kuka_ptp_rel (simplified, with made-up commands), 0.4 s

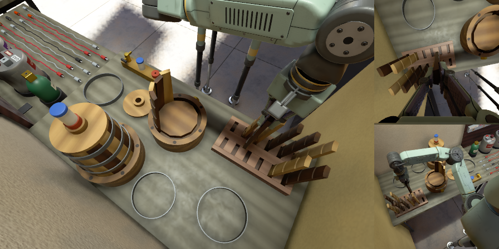R joints 21 117 -75 92 -62 104 100, 644 242 265, 0 -2 -100, -39 -92 2, 11. Torso joints 609. Base. Camera 914 148 652, -41 -19 -89, -41 91 -1

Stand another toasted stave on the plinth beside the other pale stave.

PTP_REL {A1 20.99, A2 0.15, A3 8.00, A4 14.39, A5 5.11, A6 -2.13, A7 13.23}
GRIP(0.2)
